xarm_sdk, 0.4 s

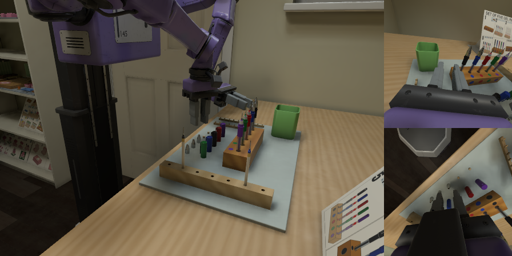R 384 -59 84, 0 -1 -100, 53 85 -1, 27. L 491 86 109, 93 -30 -21, -31 -95 0, 24. Base. Camera 630 -701 333, -36 86 -37, 92 39 2
right.set_servo_cartesian([383.7, -59.0, 83.6, -179.6, 0.1, 148.0])
right.set_gripper_position(242)
left.set_servo_cartesian([490.5, 86.0, 109.5, -180.0, -78.0, -17.9])
left.set_gripper_position(214)
base.move(0.0, 0.0, 0.0)

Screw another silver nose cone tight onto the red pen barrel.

right.set_servo_cartesian([383.5, -59.8, 57.5, -179.5, -0.1, 177.9])
left.set_servo_cartesian([490.8, 86.1, 109.8, -180.0, -78.0, -17.8])
